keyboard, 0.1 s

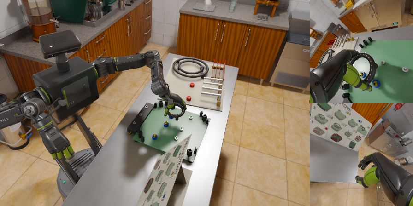R -334 782 579, 0 100 0, 75 0 -66, 28, tips 16 25 124, 24 69 125, 7 69 125, -10 41 66, -22 39 60. L 141 922 995, 0 100 0, -91 0 -42, 96, tips 16 11 123, 21 -113 120, 4 -105 126, -13 -105 122, -28 -103 103. Base. Camera 1948, 2 65 76, 100 -3 0

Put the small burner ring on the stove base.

R> x1 L> d1 f2 s6 q8 x6
